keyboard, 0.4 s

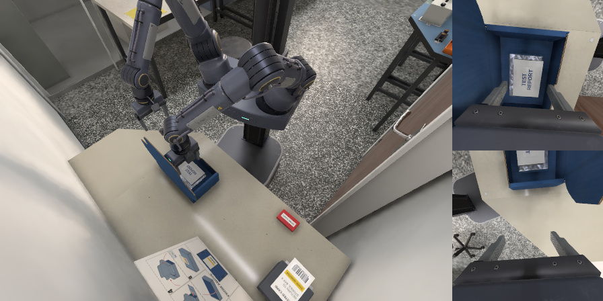R -309 692 585, 0 100 0, -71 0 -71, 96. L -172 758 414, 0 100 0, 72 0 70, 84. Base. Camera 839, -2 85 53, 100 3 0

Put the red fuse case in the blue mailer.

L> d63 r16 s30 x19
